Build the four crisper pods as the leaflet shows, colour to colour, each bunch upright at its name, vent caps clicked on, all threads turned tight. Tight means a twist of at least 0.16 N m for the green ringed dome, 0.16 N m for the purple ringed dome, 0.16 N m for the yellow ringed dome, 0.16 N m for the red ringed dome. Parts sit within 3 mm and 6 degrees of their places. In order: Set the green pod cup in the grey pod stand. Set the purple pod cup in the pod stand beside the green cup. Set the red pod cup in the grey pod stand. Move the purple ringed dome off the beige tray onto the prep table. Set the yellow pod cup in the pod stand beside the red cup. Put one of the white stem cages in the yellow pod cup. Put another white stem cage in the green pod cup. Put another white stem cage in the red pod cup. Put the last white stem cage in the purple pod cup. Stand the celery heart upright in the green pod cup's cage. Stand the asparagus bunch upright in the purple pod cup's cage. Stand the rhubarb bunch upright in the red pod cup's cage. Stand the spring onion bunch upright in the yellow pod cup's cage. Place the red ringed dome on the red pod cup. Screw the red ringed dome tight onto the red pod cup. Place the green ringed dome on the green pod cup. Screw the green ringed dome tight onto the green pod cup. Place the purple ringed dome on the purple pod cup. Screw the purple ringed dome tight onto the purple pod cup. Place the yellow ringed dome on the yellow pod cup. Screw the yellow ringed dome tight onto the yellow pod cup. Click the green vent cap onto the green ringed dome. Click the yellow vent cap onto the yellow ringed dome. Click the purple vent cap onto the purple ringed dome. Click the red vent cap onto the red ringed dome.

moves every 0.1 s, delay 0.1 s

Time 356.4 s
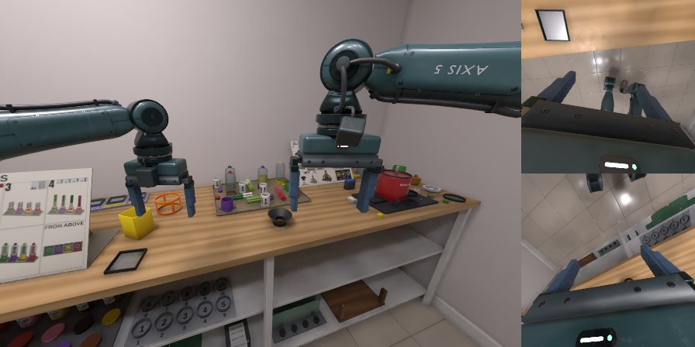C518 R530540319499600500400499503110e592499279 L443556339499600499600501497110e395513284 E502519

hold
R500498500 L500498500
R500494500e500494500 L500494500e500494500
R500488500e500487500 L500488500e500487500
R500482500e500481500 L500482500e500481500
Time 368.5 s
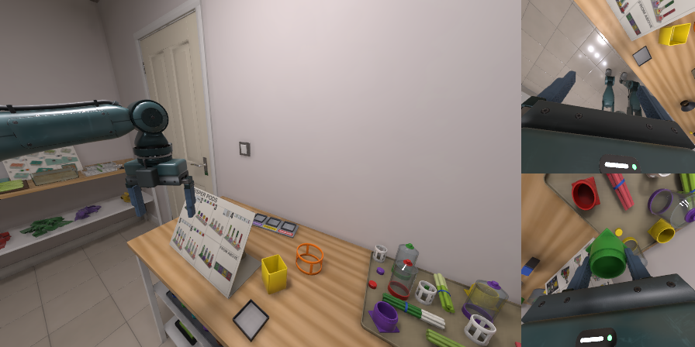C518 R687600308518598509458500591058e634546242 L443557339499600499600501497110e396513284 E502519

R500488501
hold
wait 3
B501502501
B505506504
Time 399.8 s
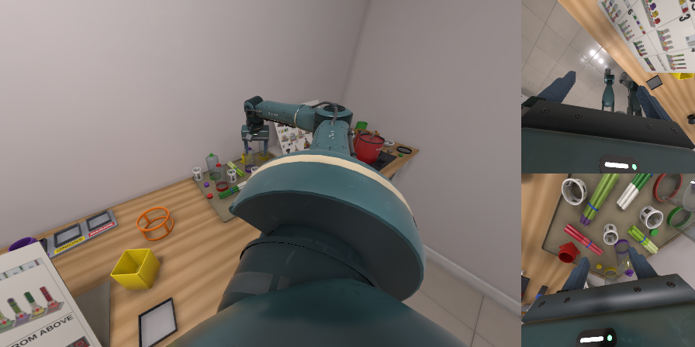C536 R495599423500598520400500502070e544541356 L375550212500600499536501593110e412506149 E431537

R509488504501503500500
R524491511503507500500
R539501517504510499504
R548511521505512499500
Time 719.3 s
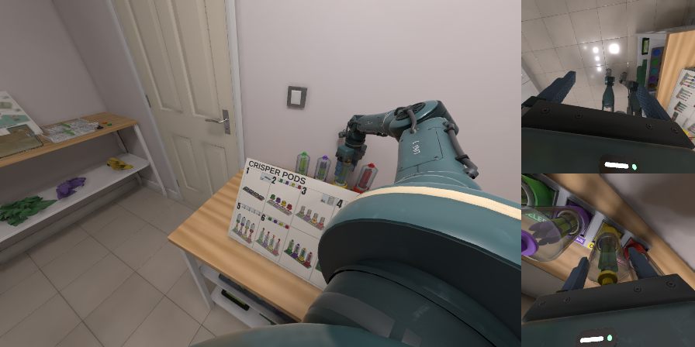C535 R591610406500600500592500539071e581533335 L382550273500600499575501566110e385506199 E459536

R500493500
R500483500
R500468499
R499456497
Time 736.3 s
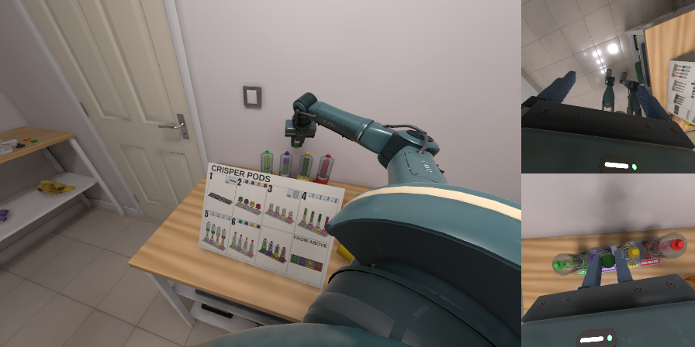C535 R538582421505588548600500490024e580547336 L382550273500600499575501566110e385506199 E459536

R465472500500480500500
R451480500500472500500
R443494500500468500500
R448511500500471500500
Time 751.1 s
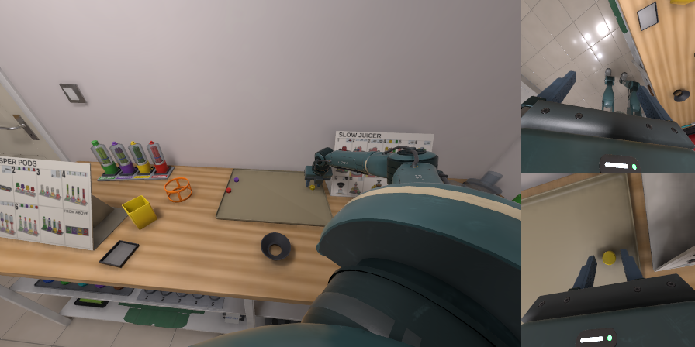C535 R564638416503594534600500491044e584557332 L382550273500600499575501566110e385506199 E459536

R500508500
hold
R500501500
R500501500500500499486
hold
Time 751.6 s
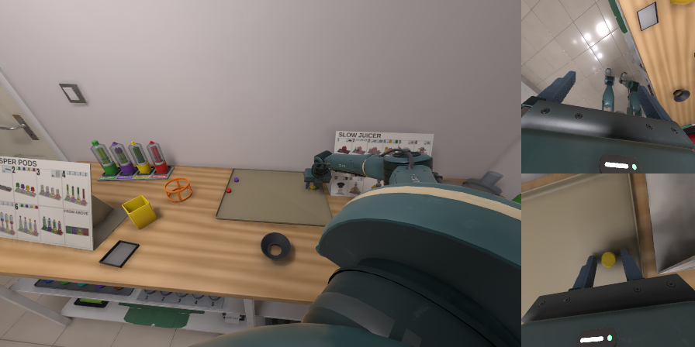C535 R564640416503594535600500491041e584558332 L382550273500600499575501566110e385506199 E459536

hold
hold
R501501500499500500484
hold
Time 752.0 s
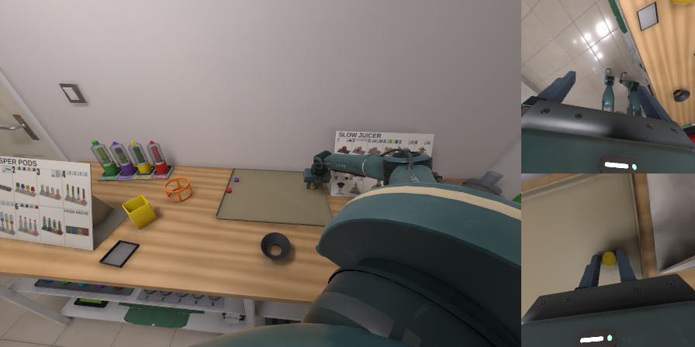C535 R563640416503594534600500491026e584558332 L382550273500600499575501566110e385506199 E459536

hold
hold
R500497500
R500490500
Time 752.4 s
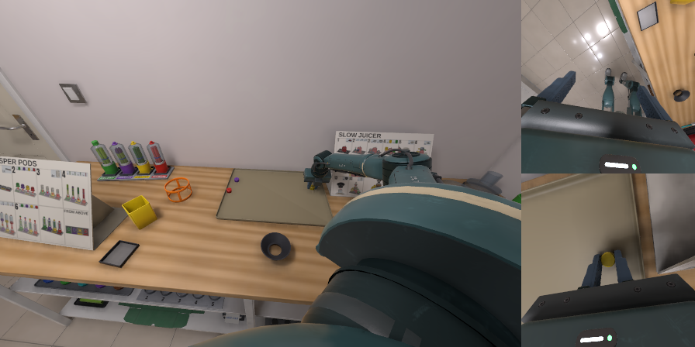C535 R564640416503594534600500492024e584558332 L382550273500600499575501566110e385506199 E459536

R500475501
R500459501
R500449500
R500446500
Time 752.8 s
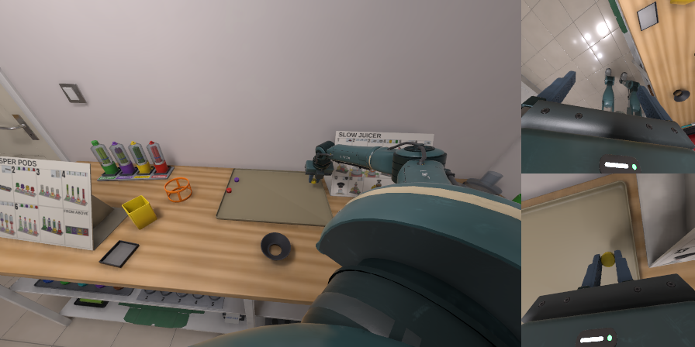C535 R564621416503594534600500491024e588551330 L382550273500600499575501566110e385506199 E459536

R500444501
R500444501
R500445501
R499447500
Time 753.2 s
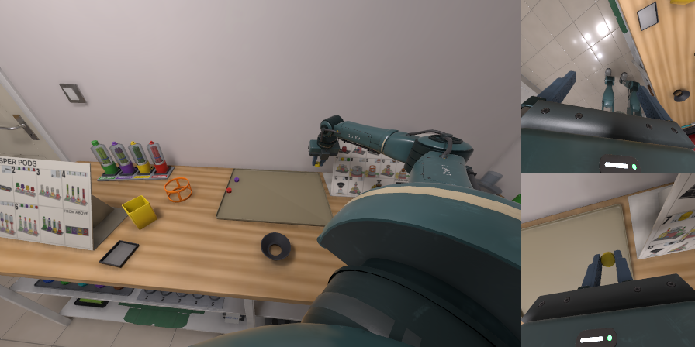C535 R564600416503594534600500492024e591546328 L382550273500600499575501566110e385506199 E459536

R500456500
R500469500
R500484501
R500494501
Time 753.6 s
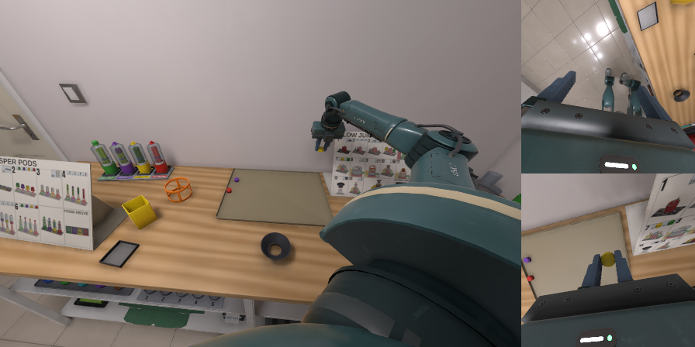C535 R564586416503594534600500492024e590545329 L382550273500600499575501566110e385506199 E459536

hold
hold
B501502500
B505507500
B510514500
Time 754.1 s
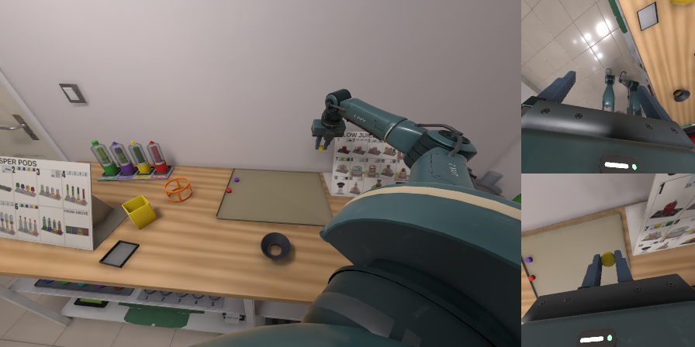C535 R563586416503594534600500492024e589545329 L382550273500600499575501566110e383506199 E459536

B515521499
B519526499
B522531499
B523533499
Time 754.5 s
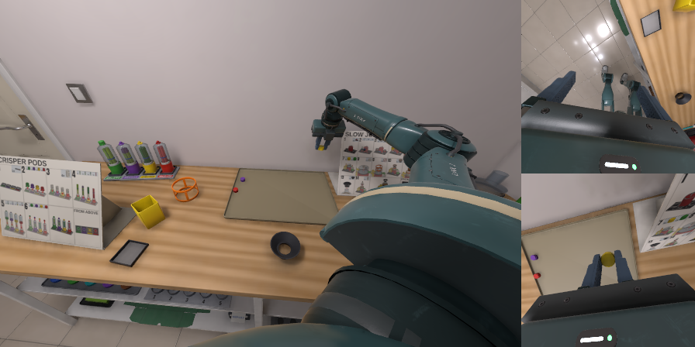C535 R564586416503594534600500492024e588545328 L382550273500600499575501566110e382506199 E459536

B523533499
B522532499
B521529499
B518525500
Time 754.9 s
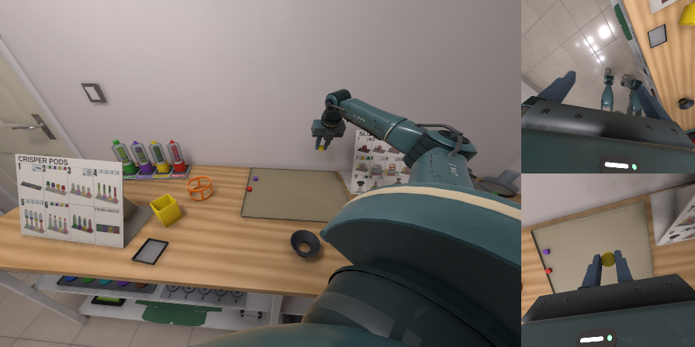C535 R564586416503594534600500492024e589545328 L382550273500600499575501566110e383506199 E459536

B513519500
B508512500
hold
B503502500
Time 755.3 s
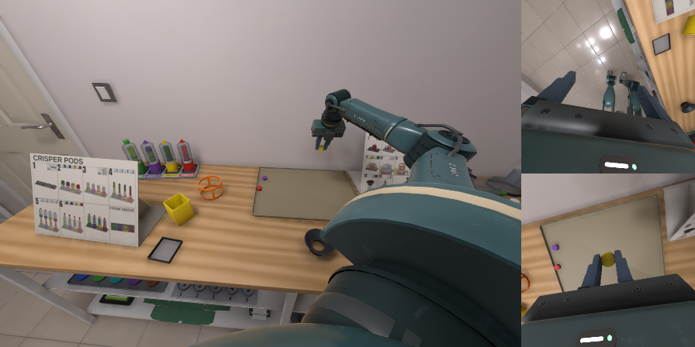C535 R564586416503594534600500492024e591545329 L382550273500600499575500566110e385506199 E459536

B507505499
B513510499
B519514500
B524518500
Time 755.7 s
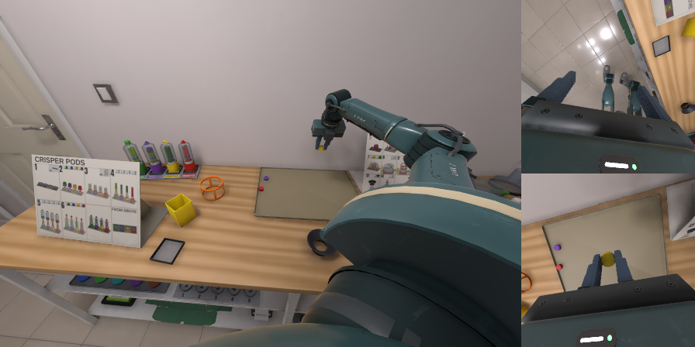C535 R564586416503594534600500492024e590545329 L382550273500600499575501566110e384506199 E459536

B529521499
B533525499
B537528499
B541530499
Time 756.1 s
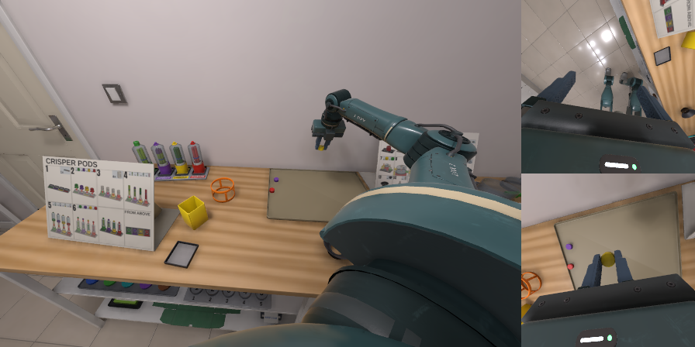C535 R563586416503594534600500492024e587545329 L382550273500600499575501566110e382506200 E459536

B544532499
B546535499
B548536499
B550537499
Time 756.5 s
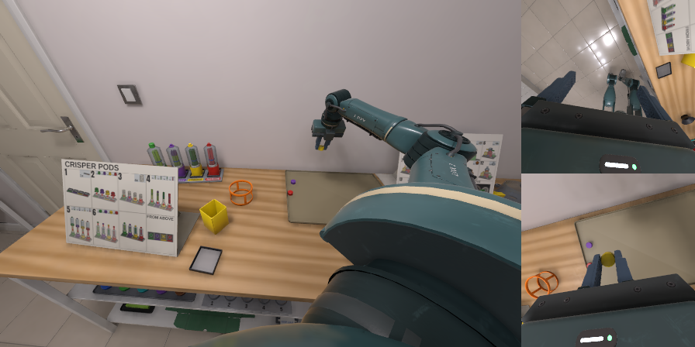C535 R564586416503594534600500492024e587545329 L382550273500600499575501566110e381506200 E459536

B551538499
B552539498
B552538498
B551537499
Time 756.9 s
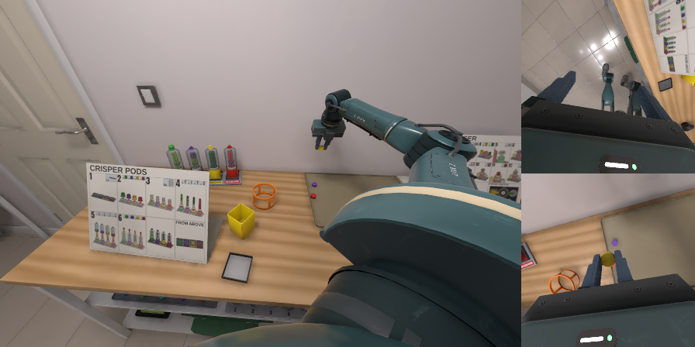C535 R564586416503594534600500492024e587545329 L382550273500600499575501566110e381506200 E459536

B549537499
B547535499
B545533499
B542531499
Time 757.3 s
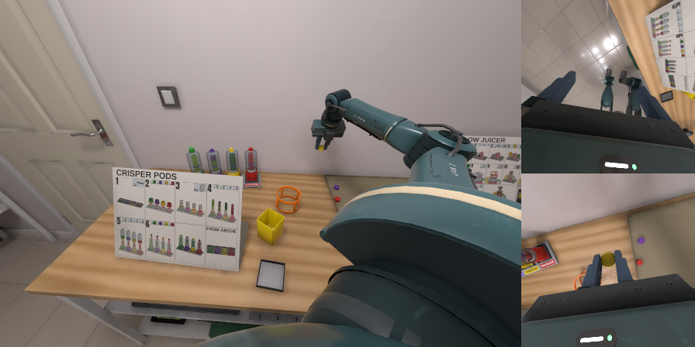C535 R564586416503594534600500492024e588545329 L382550273500600499575501566110e382506200 E459536

B539529499
B535526499
B531523499
R501500500 B526519499
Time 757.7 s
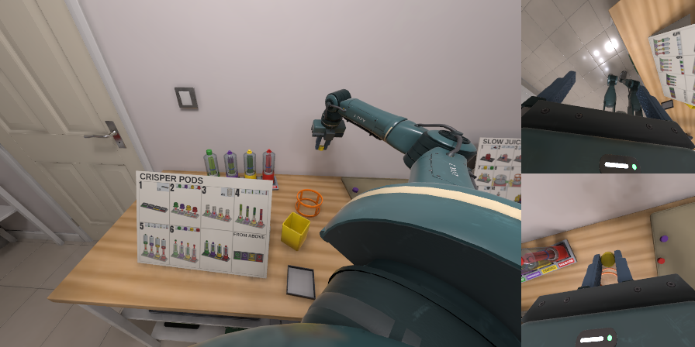C535 R564586416503594534600500492024e589545329 L382550273500600499575501566110e383506200 E459536

B521515499
B515512500
B510508500
B505504500
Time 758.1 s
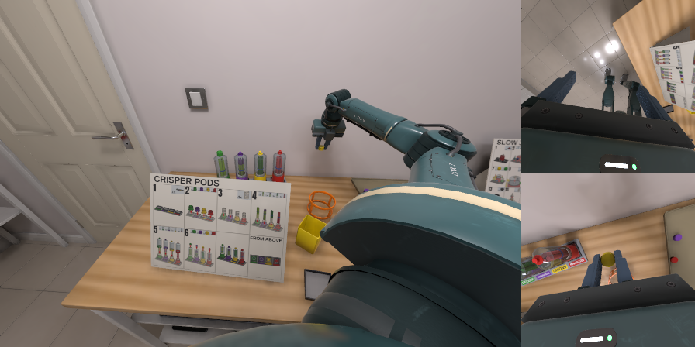C535 R564586416503594534600500492024e591545329 L382550273500600499575501566110e385506199 E459536

hold
hold
hold
hold
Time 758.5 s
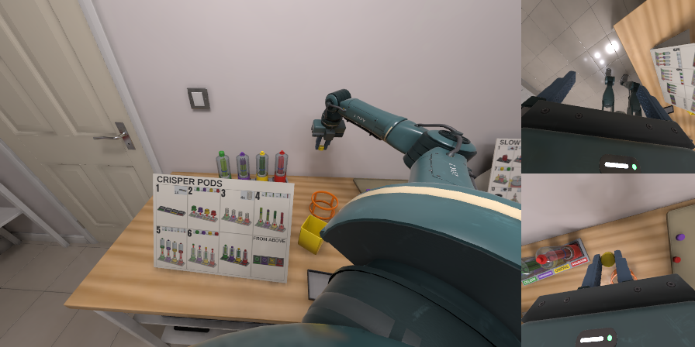C535 R564586416503594534600500492024e590545329 L382550273500600499575501566110e384506199 E459536

R498492500500499500500
R493483500500497500500
R478475501500492500500
R461473501500485500500
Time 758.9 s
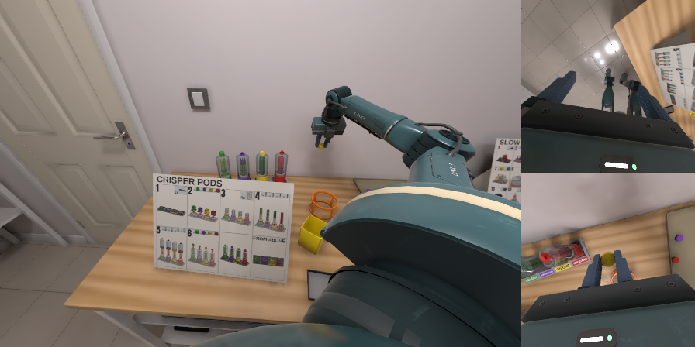C535 R561581416501594534600500495024e588545330 L382550273500600499575501566110e384506199 E459536

R449480501500480500500
R443489501500478500500
R440496501500477500500
R439500501500476500500
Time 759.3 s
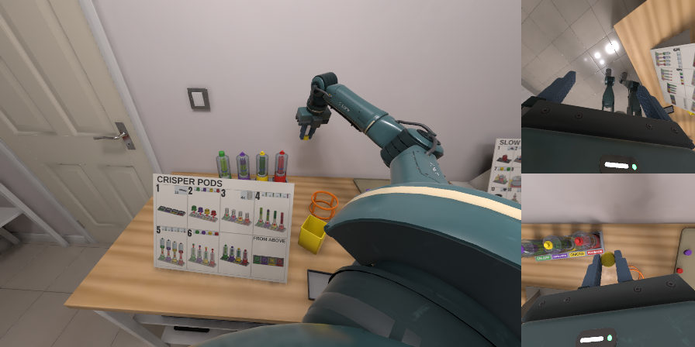C535 R539573416492594533597500525024e577548338 L382550273500600499575501566110e385506199 E459536

R440504500500477500500
R442508500500477500500
R448515500500479501500
R457521500500483501500
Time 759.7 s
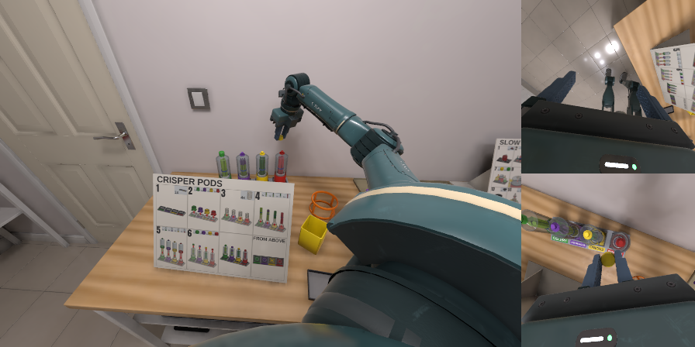C535 R511577417480594527580500560024e563550344 L382550273500600499575501566110e385506199 E459536

R475520500501490500500
R490515499
R498510499
R500506500
